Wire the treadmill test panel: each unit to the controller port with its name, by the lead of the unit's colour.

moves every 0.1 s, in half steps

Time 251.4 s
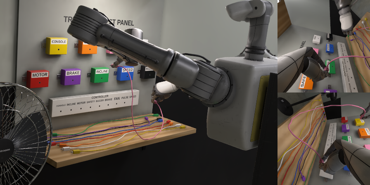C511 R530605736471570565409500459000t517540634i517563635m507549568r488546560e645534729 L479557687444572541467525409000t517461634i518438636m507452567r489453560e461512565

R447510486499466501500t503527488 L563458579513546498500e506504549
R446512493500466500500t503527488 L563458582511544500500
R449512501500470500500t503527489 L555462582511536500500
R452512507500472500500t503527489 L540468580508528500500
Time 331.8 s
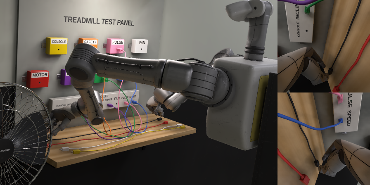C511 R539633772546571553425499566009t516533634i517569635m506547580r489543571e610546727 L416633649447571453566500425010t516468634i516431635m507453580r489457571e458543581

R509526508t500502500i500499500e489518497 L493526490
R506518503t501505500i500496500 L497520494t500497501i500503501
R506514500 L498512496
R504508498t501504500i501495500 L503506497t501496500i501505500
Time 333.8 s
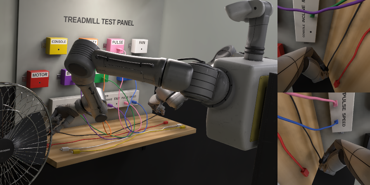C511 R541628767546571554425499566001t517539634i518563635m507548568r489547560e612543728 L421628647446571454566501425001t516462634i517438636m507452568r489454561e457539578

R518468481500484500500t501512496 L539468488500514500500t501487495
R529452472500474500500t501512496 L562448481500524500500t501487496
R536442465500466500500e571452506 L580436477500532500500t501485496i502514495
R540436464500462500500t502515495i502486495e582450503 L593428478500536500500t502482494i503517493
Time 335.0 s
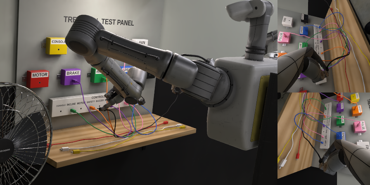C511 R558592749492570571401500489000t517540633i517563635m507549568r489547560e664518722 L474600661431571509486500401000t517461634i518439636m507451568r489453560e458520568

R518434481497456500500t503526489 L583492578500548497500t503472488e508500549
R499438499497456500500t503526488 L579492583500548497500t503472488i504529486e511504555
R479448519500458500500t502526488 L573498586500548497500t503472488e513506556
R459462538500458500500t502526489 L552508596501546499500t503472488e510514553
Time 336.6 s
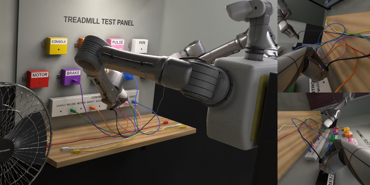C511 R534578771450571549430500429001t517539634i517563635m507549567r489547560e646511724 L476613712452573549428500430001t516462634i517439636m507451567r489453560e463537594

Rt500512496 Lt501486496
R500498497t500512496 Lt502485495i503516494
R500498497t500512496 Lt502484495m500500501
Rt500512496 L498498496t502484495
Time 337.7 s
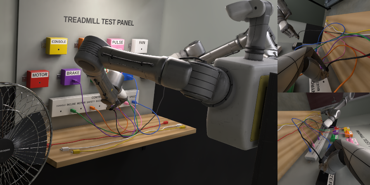C511 R534578772450571549430500429001t517539634i517563635m507549567r489547560e646511724 L476613712452572549428500430001t516463634i518439636m507452568r489453560e463537594

R490500507t500512496 L489500506t501485495
R481502518t500512496 L479502513500502500500t501485495
R475502523499502499500t500512496 L472504518t501485495
R475500523t500512496 L474504519500502500500t501485495
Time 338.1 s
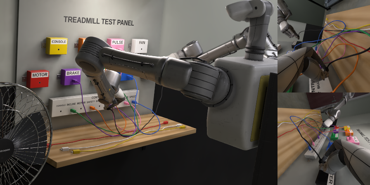C511 R531579775450572549430500429001t517539634i517563635m507549567r489547560e641512725 L472613715452573549428499431001t516463634i518439636m507452568r489453560e464538596

R478498520t500512496 L478502518t501485495
R483498515t500512496 L482498513503502500500t501485495
R488498510t500512496e475520506 L486496509t501485495
R490496507t500512496e479522508 L490498507t501485495
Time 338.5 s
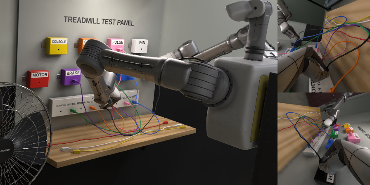C511 R527579780451572549430500429001t517539634i517563635m507549567r489547560e635515726 L468614719453572551427500432001t516463634i518439636m507452568r489453560e464540597

R492498506t500512496 L492498506t501485495
R492498506t500512496 L490500507t501485495
R492498506t500512496 L486502512t501485495
R490500507t500515495i503484494 L479504516t502482494i503517493
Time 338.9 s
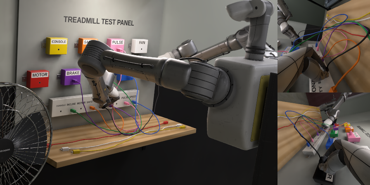C511 R526579781450572549430500429001t517539634i517563635m507549567r489547560e633516726 L466614720453572551427500432001t516463634i518439636m507452568r489453560e465541599

R486504512t500518493i503481492 L479506519t502479493i503520492
R482506516t501521492i504479491 L479506519t503477492i503523490
R479508519t501524490i504476489 Lt503473490i503525488
R478508520t502527489i504474488 L482506513t503471488i504528486
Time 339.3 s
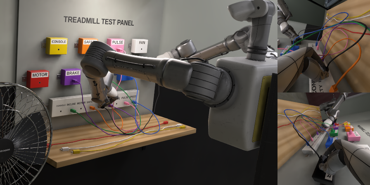C511 R524579782450572549430500429000t517540633i522562635m507549567r489547560e629518727 L465614722453572551427500432001t516463634i518440636m507451568r489453560e467542601

R481508515t502526488 Lt503469487i505529485
Rt503526489 Lt504469487
Rt503527489 Lt504469487
Rt503527489 Lt504469487
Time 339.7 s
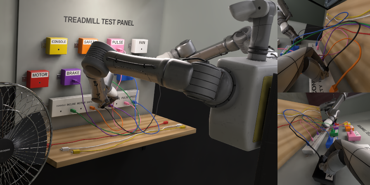C511 R524580782451572549430500429000t517540633i517562635m507549567r489547560e628519727 L465614722453572551427500432000t516463634i519440635m507451568r489453560e467543602

Rt503527489 Lt504469487
R485506513t502518493i503483493 L485506513t503470488i504528487
R490502507t501504499i501496499 L490504507t502480493i502518492m500501503r500502503
R496500502t500499500i500501500 L496500502t500496498i499501498m500501505r500503507
R500498497 L499498499t499504500i498492500m500501510r500501506
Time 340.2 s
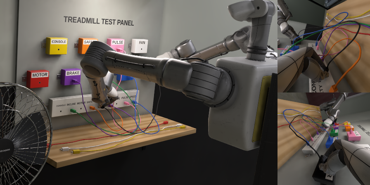C511 R524580782451572549429500429001t517539633i517564635m507549567r489547560e630518727 L465614722453572551427500432001t516463634i517439635m507453571r489455563e466542601

R503496494t500499500 L501496496t499505500i499491500m500501509r500502508
R504494493t500498500i500500499 L504492493500500500500t499505500i499492500r500501508
R507488487t499497500i499502499 L508488488t500502500i500497500r500501507
R518476478t499497500i499502500 L515480481
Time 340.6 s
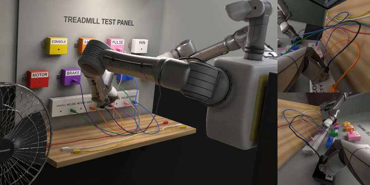C511 R524579782451572549429500429004t516536633i517565634m507549567r489547560e633516726 L465613721453572550427500432010t515468634i517431635m507453580r489457573e465540600

R532466467i500501500 L520472473i500501500r500500499
R549466448t500498501i500500501m500500502r500499503 L530462462r500500497
R565470432i500501501m500499507r500499505 L543460452
R578482420t500498501m500499505r500499506 L552460439
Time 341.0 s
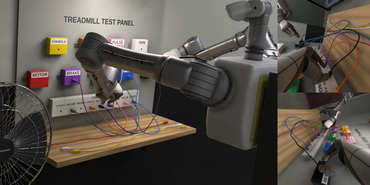C511 R534573772451571550429500429008t516534634i517568635m507548570r489546563e647510723 L472607714453572551427500432010t515468634i517431635m507453580r489457572e463533594

R584494414499502499500m500499508r500499506 L559460432500498500500
R577506419499510499500i500501500r500498505 L563462427500492500500e498446468
R564516429499522499500m500500506r500498504 L564466423499482499500e505442477
R547522445499534499500m500500502 L560470422499472499500
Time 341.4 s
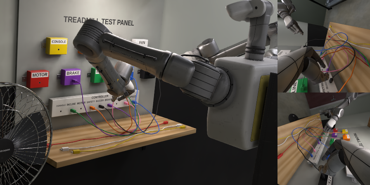C511 R550574756455571554424500436009t516533634i517569636m507547578r489544570e667507717 L485599699450572548431500427009t516468634i517431635m507453580r489457572e462522586

R531522455500544500500m500500502 L550476418499464501500
R522522465500548500500 L532480417499458501500
R519526468500550500500 L515486415500456500500
R515528473500550500500e479498508 L493494417499458501500e504480490
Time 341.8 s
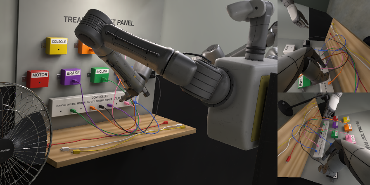C511 R556579750472572564408500460009t516533634i517569636m507547580r489543571e669503714 L492595684440572535451500413009t516468634i517431635m507453580r489457572e463514583

R513530474501550499500e474516519 L477500420499458501500e501486490
R512534478501548499500e463524525 L464504430499458501500e498494490
R509534481501548499500e450526530 L456506436499456501500e497500489
R508536486501550499500e439532533 L449510438499456501500e497504489
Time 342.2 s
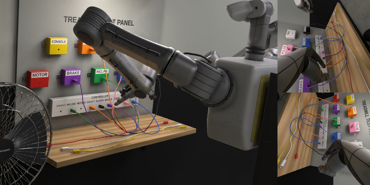C511 R560585746496572570400500495009t516533634i517569636m507547580r489543571e663507718 L486595668432572515478500402009t516468634i517431635m507453580r489457572e463513579

R505536486503550500500e432538534 L447510439500458503500e495504490
R502536486503550500500e420536532 L447512439500458503500e493506490
R503538489500550500500e409526527 L443512438500456503500e493508487
R500538492500550500500e403518518 L443516438499456501500e491512486
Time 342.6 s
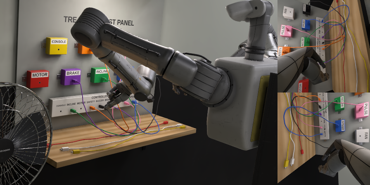C511 R563594743525572565407500536009t516533634i517569636m507547580r489543571e648513724 L474597653430571492513501401009t516468634i517431635m507453580r489457572e461514575

R500540492501550499500e401520514 L444524436499458501500e491516486
R501540493501550499500e403524510 L444534434499458501500e490524488
R500542494501550499500e408528507 L446544432500460503500e488532489
R500544494501548499500e412532502 L453560436500466503500e487544493
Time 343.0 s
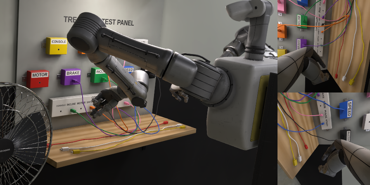C511 R564602742544571555422500563009t516533634i517569636m507547580r489543571e629518726 L464603640435571474538501407009t516468634i517431635m507453580r489457572e459518571

R501550496501548499500e419540501 L460572443500474500500e486552489
R500558497501544501500e428548501 L463576454500486500500e482570475
R497568500501534501500e439556500 L464572471e484572474
R488574510500518500500e450556500 L459560491
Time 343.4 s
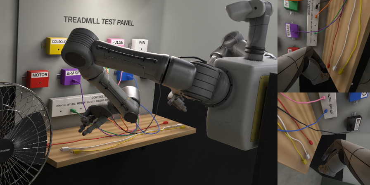C511 R565614741559571538447499585009t516533634i517569636m507547580r489543571e615527727 L455618629439571464552501414009t516468634i517431635m507453580r489457572e456531566

R479570522 L458542513
R474548530500500500500 L464524524
R475524529 L474510525
R482506516 L486502515
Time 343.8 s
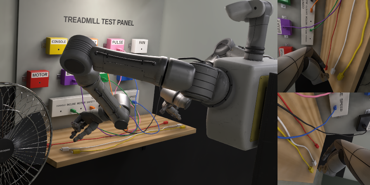C511 R559626746562570534452500588009t516533634i517569636m507547580r489543571e609535726 L446627633439571464552501414009t516468634i517431635m507453580r489457572e455535567

R495500506
R499498501
L501498499
hold
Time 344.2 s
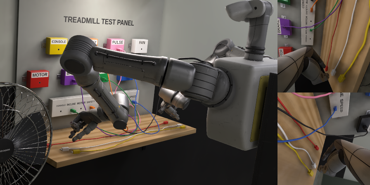C511 R558627747562571535451499587009t516533634i517569636m507547580r489543571e608535726 L445627633439571464552501414009t516468634i517431635m507453580r489457572e455536567

hold
hold
hold
L504496498
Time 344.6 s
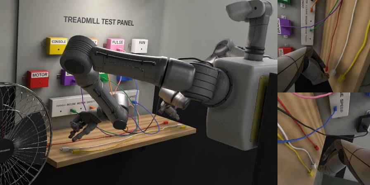C511 R558627747562571535451499587009t516533634i517569636m507547580r489543571e608535726 L445627633439571464551501414009t516468634i517431635m507453580r489457572e455536567

hold
L503498500
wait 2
R507510501 L496506496
R510522504 L487514490
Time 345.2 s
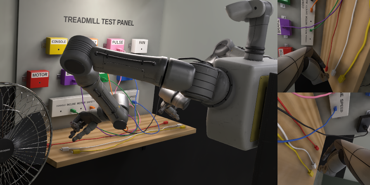C511 R558627748561571535451499587009t516533634i517569636m507547580r489543571e609536726 L445627633439571464551501414009t516468634i517431635m507453580r489457572e455536567

R510528504 L481520488
R509528503 L481520488500502500500
R507530501e489522497 L487522490
R507528501 L490524493
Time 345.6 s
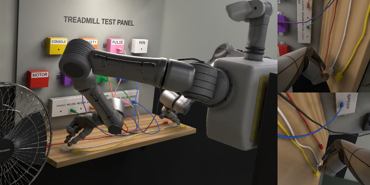C511 R560634748562571535451499587009t516533634i517569636m507547580r489543571e608540727 L441632631439571464551501414009t516468634i517431635m507453580r489457572e455539565

R514518505 L493522496e498530496
R520508511t500502500i499498500 L497516497t500499500e497528492
R521504509t501505500i500495500 L500512494t501496500i500503500
R517502505i500495500 L500510497
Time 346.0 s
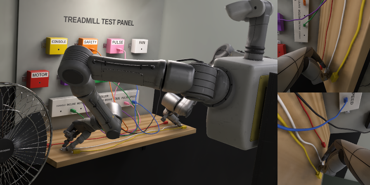C511 R563637750562571535451499587006t516535634i516567636m507547580r489543571e610541727 L440636630439571465551501414008t516467634i517432635m507453580r489457572e454543563

R509500503t501505500i501494500 L501506499t501496500i500503500
R504500501t501504500i501494500 Lt500496500i500504500
Rt500505498i501494498
Rt502516494i503484493m500500497r500500498 L501498499t501496500i501504500
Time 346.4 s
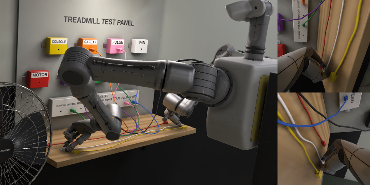C511 R564637751561571535451499587002t516537635i517563636m507547580r489543571e611541727 L440637630439571465551501414003t516463634i517436635m507453580r489457572e454544564

R501496499t503526489i505475488r500500497 L503494500t501495499i501504499
R500488497t503529487i505473487m500500496r500500497 L503488500t501484494i502515494m500500498r500499497
R497476494t503525490i505476490m500500497r500500497 L504478504t502479492i503520492m500500496r500500497
R496468493t501517494i503484494m500500497r500500497 L509468505t501488496i502512496r500500497
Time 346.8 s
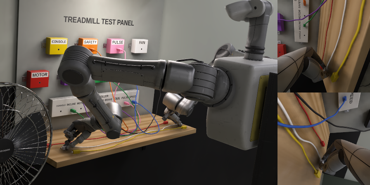C511 R563635750561571535451499587000t517539634i517562635m507547576r489544567e611540727 L440635631439571465551501414000t517461634i517438635m507453578r489456569e454543563

R493462490t501512496i502488496m500500497r500500497 L512460508t501488496i502511496m500500497r500500497
R491462489t501512496m500500497r500501497 L512460508t501488496m500500497r500500497
R494474492t501512496m500500497r500501497 L509476505t501488496m500500497r500500497
Rt501512496m500500497r500501497 Lt501488496m500500497r500499497
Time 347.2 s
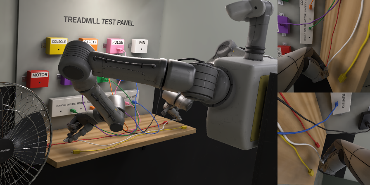C511 R562628749561571535451499587000t517538634i517563635m507547572r489544563e611536727 L442628632439571465551501414000t517461634i517437635m507453574r489457565e455539563

Rt501513496m500500497 Lt501488496m500500497r500499497
Rt501513496m500501497r500501498 Lt501488496m500500497r500499497
R503494497t501513496r500502499 L504494501t501488496m500500497
R501474496500492503500t501513496 L514478508500506500500t501488496m500499497r500499498
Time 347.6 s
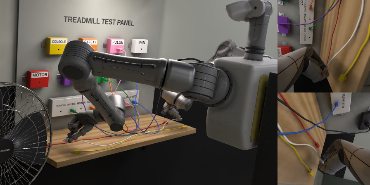C511 R562628749562571535451499587001t517538634i517562635m507548568r489546560e611536727 L442628633439571465551501414000t517461634i517437635m507453570r489455562e455539563

R500450494502480504500t501513496e527460501 L527458518500512500500t501488496e502472507
R501426490502470507500t501513496e547442500 L545436528500518500500t501488496m500499499r500498499e503458511
R503412489500462508500t501513496e566436500 L556422539500524500500t501488496e506454511
R503404489502456510500t501514495i502486495e582438498 L565420548500530500500t501488496e509454514
